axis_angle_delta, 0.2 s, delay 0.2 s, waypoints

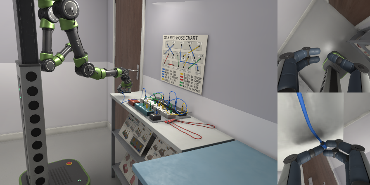R 590 -11 879, 1 63 -77, -84 42 33, 0, tips 0 -9 129, 12 12 132, -12 4 129. L 359 342 1057, 11 33 -94, 48 -84 -24, 16, tips 0 17 130, 12 -16 131, -12 -16 130. Base. Camera -299 -1572 1334, 54 80 -24, 83 -55 3

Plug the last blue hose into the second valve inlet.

right position: -0.1 -0.4 1.5; rotation: -0.14 -0.99 0.06 0.6; thumb: 0.0 0.3 -0.1; index: 0.0 -0.7 -0.4; middle: 0.0 0.0 0.0
left position: 0.0 0.0 0.0; rotation: -0.96 -0.19 -0.21 0.4; gripper: 1.6; thumb: 0.0 0.0 0.0; index: 0.0 0.1 0.0; middle: 0.0 0.1 0.0
base: 0.0 0.0 0.0
